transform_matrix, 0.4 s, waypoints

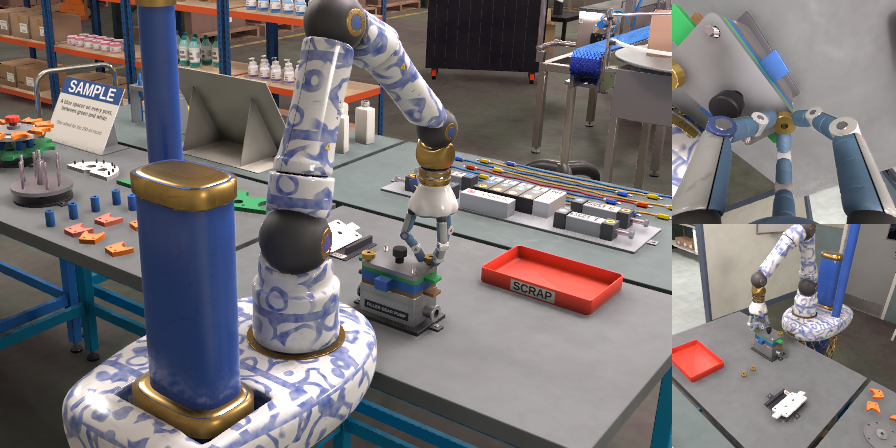R 431 -21 132, 0 -1 -100, 44 -90 1, 19, tips 0 -17 145, 15 9 145, -15 8 145. Base. Camera -877 -814 784, 73 58 -36, 62 -78 1
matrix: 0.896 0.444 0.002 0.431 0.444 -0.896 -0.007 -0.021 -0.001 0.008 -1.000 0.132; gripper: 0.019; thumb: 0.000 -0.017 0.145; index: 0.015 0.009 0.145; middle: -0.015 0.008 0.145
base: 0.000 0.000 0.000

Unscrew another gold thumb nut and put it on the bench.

matrix: 0.136 0.991 -0.001 0.430 0.991 -0.136 -0.002 -0.020 -0.002 0.000 -1.000 0.133; gripper: 0.004; thumb: 0.000 0.000 0.136; index: -0.007 -0.005 0.130; middle: 0.008 -0.003 0.130
